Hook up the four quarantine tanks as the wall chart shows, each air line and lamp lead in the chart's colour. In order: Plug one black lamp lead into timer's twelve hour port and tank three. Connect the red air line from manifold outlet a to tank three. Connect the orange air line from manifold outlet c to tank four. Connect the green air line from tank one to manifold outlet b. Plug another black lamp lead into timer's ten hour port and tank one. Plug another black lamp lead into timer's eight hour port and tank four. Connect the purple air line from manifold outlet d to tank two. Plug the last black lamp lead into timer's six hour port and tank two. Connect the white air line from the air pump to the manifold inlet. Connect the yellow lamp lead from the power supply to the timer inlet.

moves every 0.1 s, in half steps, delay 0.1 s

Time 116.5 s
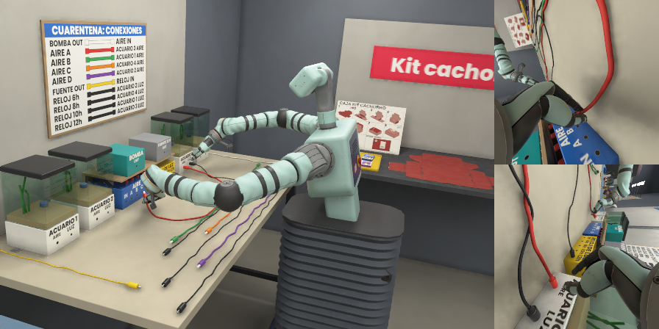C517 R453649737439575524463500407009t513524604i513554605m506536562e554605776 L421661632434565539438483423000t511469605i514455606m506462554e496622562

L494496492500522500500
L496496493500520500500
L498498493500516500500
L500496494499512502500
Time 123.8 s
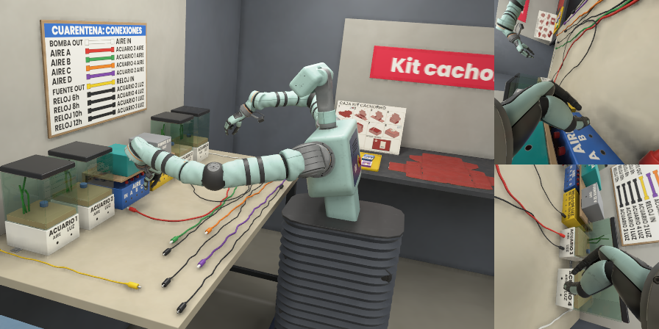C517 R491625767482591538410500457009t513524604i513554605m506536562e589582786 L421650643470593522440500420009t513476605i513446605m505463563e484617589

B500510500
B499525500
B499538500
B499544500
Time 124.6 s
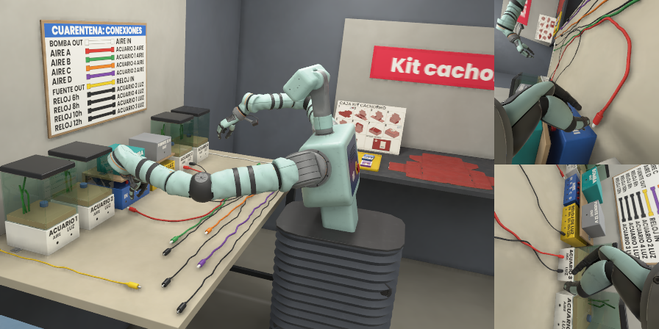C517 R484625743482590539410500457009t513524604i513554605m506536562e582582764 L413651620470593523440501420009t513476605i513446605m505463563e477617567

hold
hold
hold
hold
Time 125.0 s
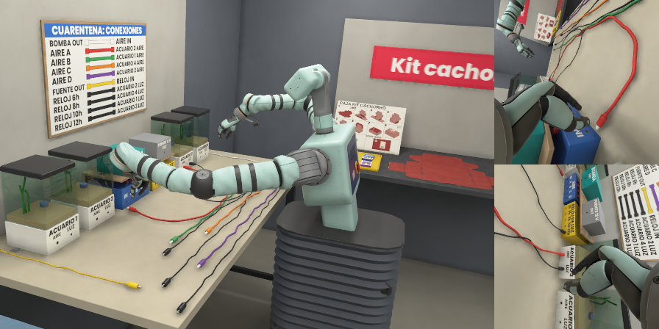C517 R484625746482591538410500457009t513524604i513554605m506536562e582582764 L414650622470593522440500420009t513476605i513446605m505463563e477617567

hold
hold
hold
hold
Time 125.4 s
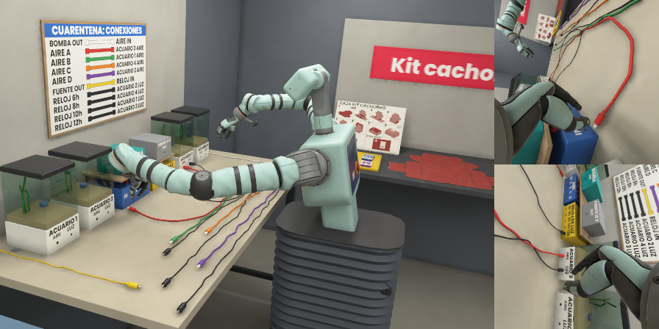C517 R484625745482591538410500457009t513524604i513554605m506536562e582582764 L414650622470593522440500420009t513476605i513446605m505463563e477617567

hold
hold
hold
hold
L504500499501500502500
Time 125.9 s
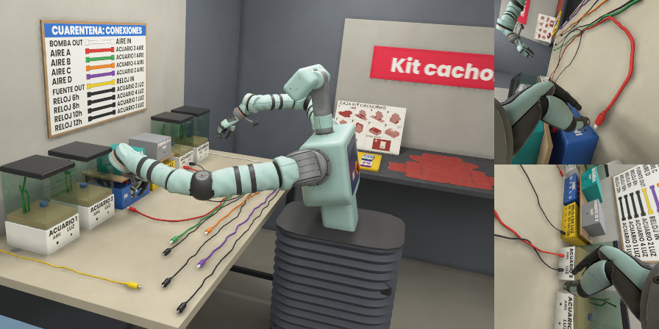C517 R484625745482591538410500457009t513524604i513554605m506536562e582582764 L414650621470593522440500420009t513476605i513446605m505463563e477617567

L505504497505500505500
L503510497508500510500
L503516497510500515500
L505520497512500516500
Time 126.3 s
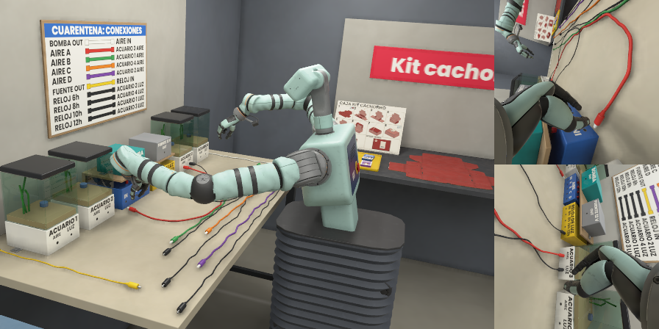C517 R484625745482591538410500457009t513524604i513554605m506536562e582582764 L414652621465590525441500420009t513476605i513446605m505463563e479621563

L505520497512500516500
L505518497512500516500
L505516497513500514500
L504516499511500513500
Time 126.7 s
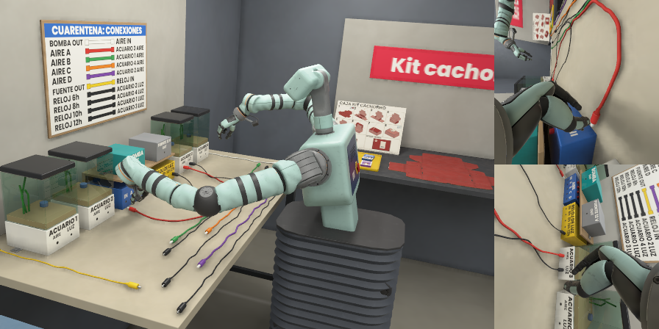C517 R484625745482591538410500457009t513524604i513554605m506536562e582582764 L414657621454583533441500419009t513476605i513446605m505463563e483628557

L502514499509500513500
L502512499508500510500
L502512499506498508500
L504514499505500505500
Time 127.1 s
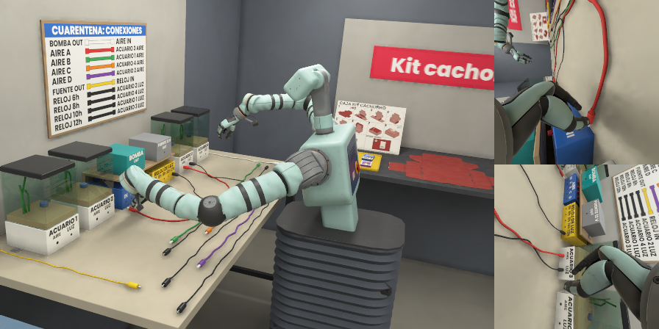C517 R484625745482591538410500457009t513524604i513554605m506536562e582583764 L414661621448576538441500419009t513476605i513446605m505463563e486633554

L504516499
L502516499
L502512501t499498500i500502500
L502506501t500495499i501504499m500500499
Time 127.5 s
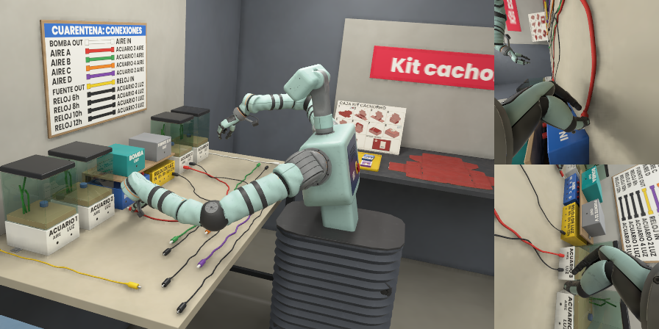C517 R484625745482591538410500457009t513524604i513554605m506536562e582583764 L414665621446575539441500419009t513476605i513446605m505463563e487636555

L502502499t500498500i500502500m501500500
hold
hold
Lt500497500i500502500
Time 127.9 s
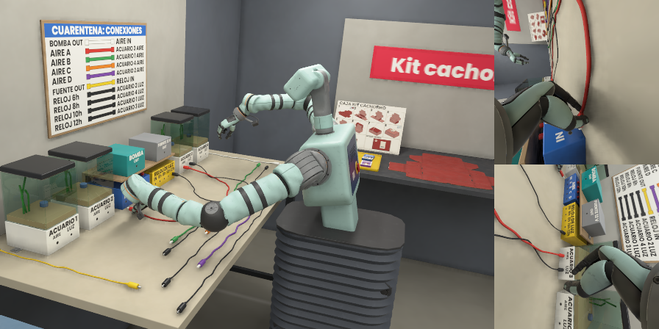C517 R484625745482591538410500457009t513524604i513554605m506536562e582582764 L414666621446575539441500419005t513473605i513448605m506463562e487636555

Lt500495500i501505500m499500500
Lt500494500
Lt500494500i500505500
Lt500498499i500503499
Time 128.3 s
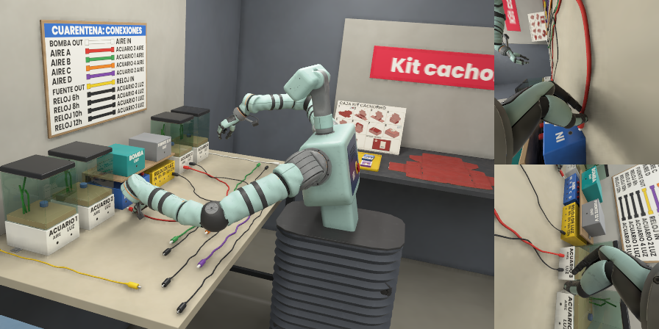C517 R484625745482591538410500457009t513524604i513554605m506536562e582583764 L414665621446575539441500419000t512469605i513451606m505463562e487636555

Lt501492497i501508497m500500499
Lt501487496i502513496m500500497
Lt501491498i502509498
Li501508498m500500497
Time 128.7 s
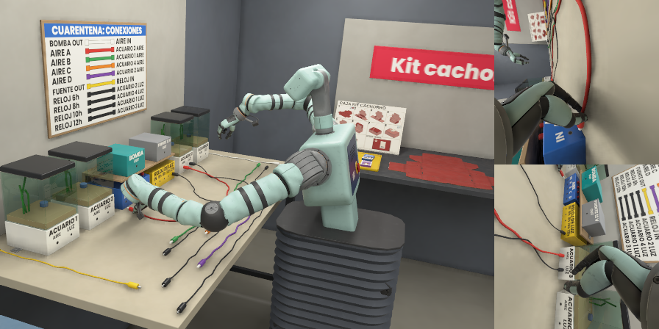C517 R484625745482591538410500457009t513524604i513554605m506536562e582583764 L414665621446575539441500419000t513468605i513453606m505463560e487636555

Lm500500497
Li501508497
hold
Lt501491497m500500497
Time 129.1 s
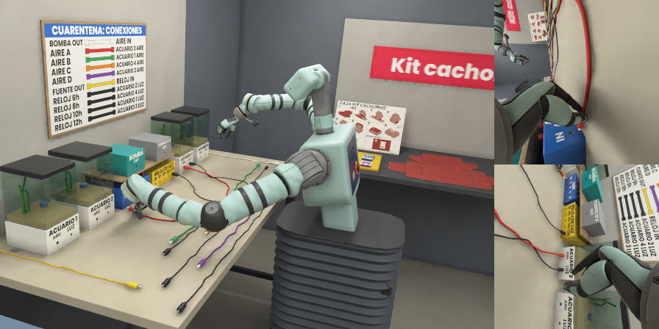C517 R484625745482591538410500457009t513524604i513554605m506536562e582583764 L414665621446575539441500419000t513468605i513452606m505463557e487636555

hold
hold
hold
L501498498
hold
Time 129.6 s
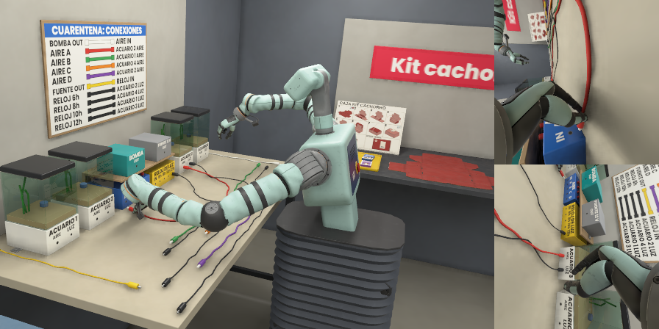C517 R484625745482591538410500457009t513524604i513554605m506536562e582583764 L414666621446575539441500419000t513468605i513452606m505463555e487636555

hold
L502492501499502502500
L503486503497506505500
L508480510494510509500
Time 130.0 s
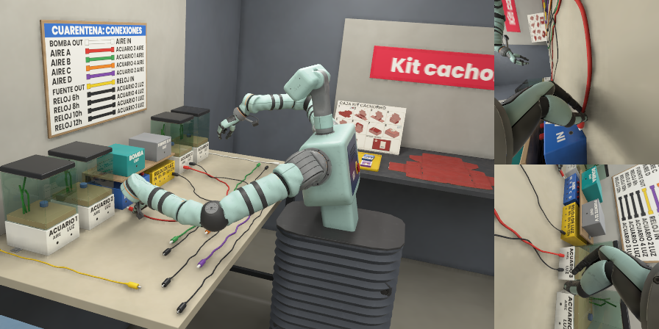C517 R484625745482591538410500457009t513524604i513554605m506536562e582583764 L414665621446574540439498421000t513468605i513452606m505463555e486635555

L513476522491514510500
L514482526491516512500
L513490528493516512500
L512494526494514509500
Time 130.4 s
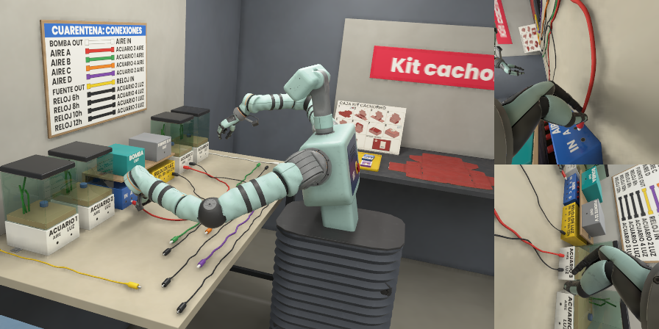C517 R484625745482591538410500457009t513524604i513554605m506536562e582582764 L416661627444572541431487429000t513468605i513452606m505463555e485634557

L511498520496510507500
L509498513497506505500
L507498506
L503496503499502502500
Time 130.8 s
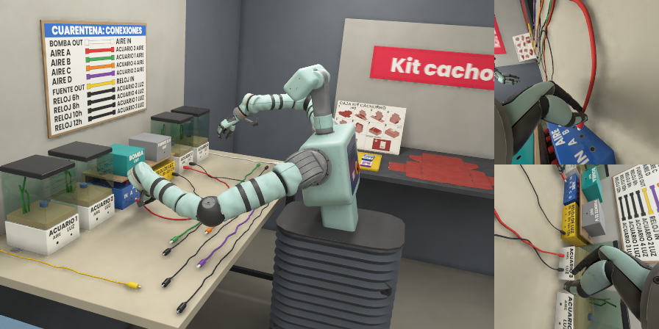C517 R484625745482591538410500457009t513524604i513554605m506536562e582582764 L418662630444571542428483433000t513468605i513452606m505463555e484634559

hold
hold
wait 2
L499498496
L493500494
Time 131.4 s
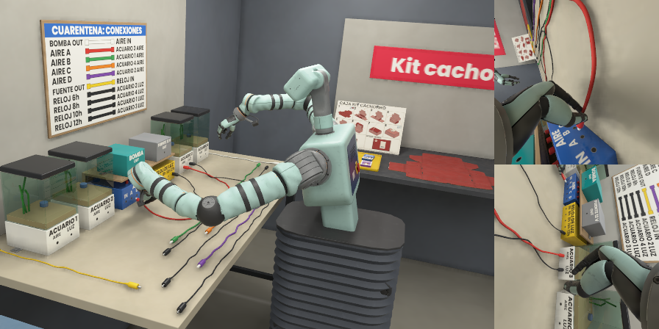C517 R484625745482591538410500457009t513524604i513554605m506536562e582582764 L417662630444571542428482433000t513468605i513452606m505463555e484634559

L491500494
L491498494
hold
L501498496
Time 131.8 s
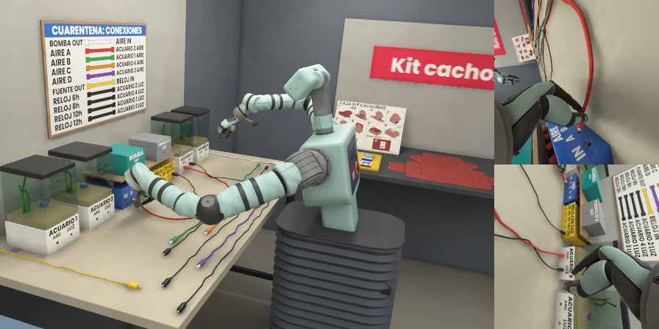C517 R484625745482591538410500457009t513524604i513554605m506536562e582583764 L415662630444571543428483433000t513468605i513452606m505463555e484633560

hold
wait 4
L499496504
L496494507
L496494507
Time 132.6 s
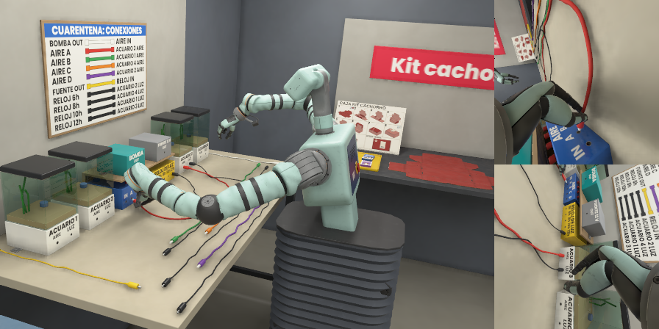C517 R484625745482591538410500457009t513524604i513554605m506536562e582582764 L415662630444571542428482433000t513468605i513452606m505463555e483633562

L497494505
L497496505
L498496506500498500500
L500494506499492498500
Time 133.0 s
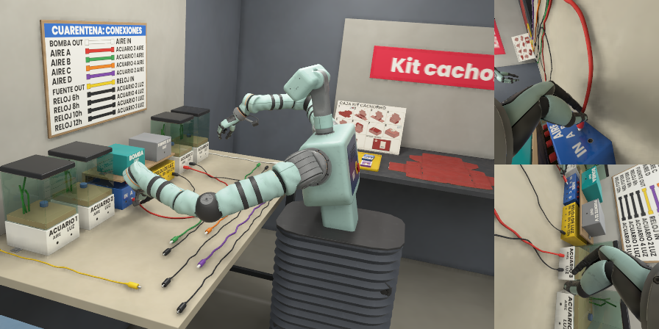C517 R484625745482591538410500457009t513524604i513554605m506536562e582583764 L413662631444571542428482433000t513468605i513452606m505463555e482632563

L504494507499484498500t500490497i501510497
L506494510499480498500t501489497i502511497m500500499
L506494510497480497500t501488496i502512496
L504494509497480497500t501486495i502513495m500499498
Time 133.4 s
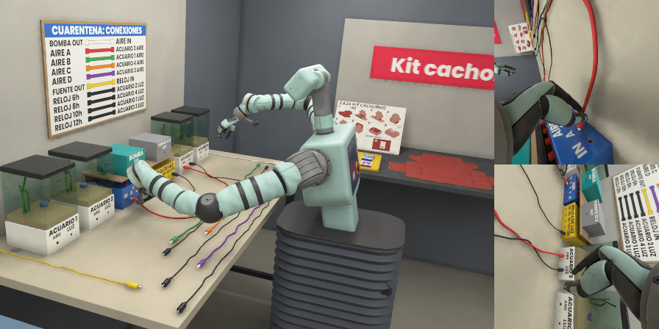C517 R484625745482591538410500457009t513524604i513554605m506536562e582583764 L414661633441573534436483425000t513468605i514453606m505463554e483633561

L504494509499480496500t501484494i502515494
L504494509499480496500t501483494i503516494
L502494509497482497500
L501494511499482498500
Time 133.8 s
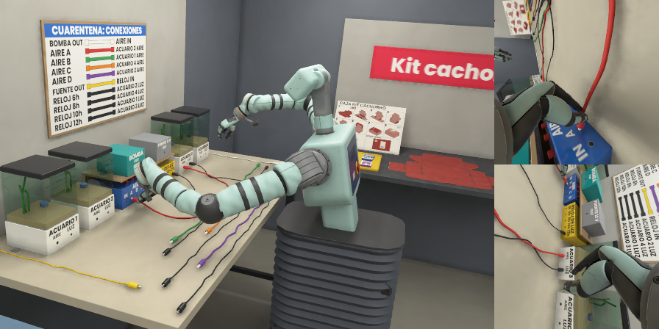C517 R484625745482591538410500457009t513524604i513554605m506536562e582583764 L415661634439575523447483417000t514468605i514453606m505462553e483632561

L503494511499480496500
L504494509499480496500e495490505
L502494509499482496500e495488505
L498496506499488498500
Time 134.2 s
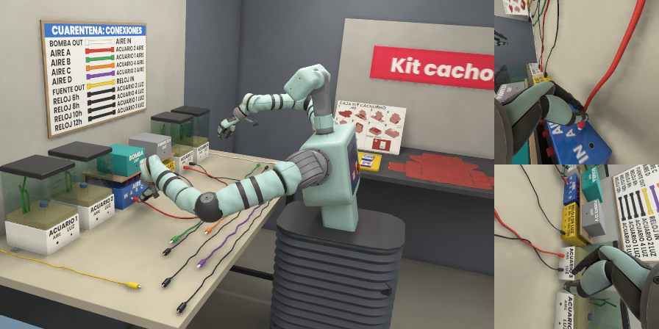C517 R484625745482591538410500457009t513524604i513554605m506536562e582582764 L415660636438577514459483410000t515468605i516453606m505462553e482630561

L495498503
hold
L498496499
hold
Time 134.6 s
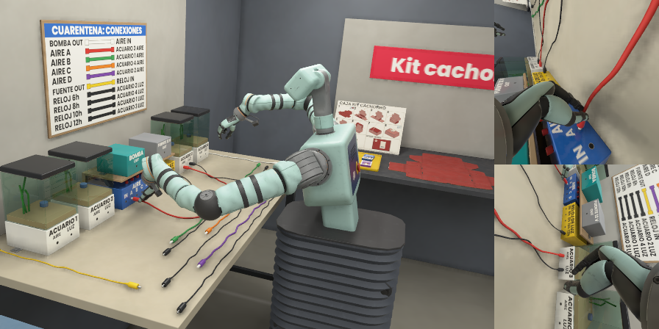C517 R484625745482591538410500457009t513524604i513554605m506536562e582582764 L415660637439578511462483409000t515468605i516453606m505462553e482630561

hold
hold
L496496501t500482493i500517493
L491496502
